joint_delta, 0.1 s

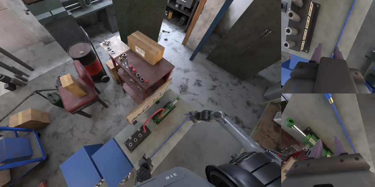R joints -34 46 10 86 -48 -15 -34, 246 -493 131, 25 19 -95, -97 3 -25, 40. L joints -12 23 -89 101 45 -52 -14, 66 -20 131, 25 -24 -94, -85 -51 -10, 40. Torso joints 755. Base. Camera 218 -20 1027, 40 -14 -90, -33 -95 0

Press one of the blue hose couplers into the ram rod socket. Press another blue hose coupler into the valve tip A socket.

R520512468484527439442500 L501471500473508422468500 T501 B500500500
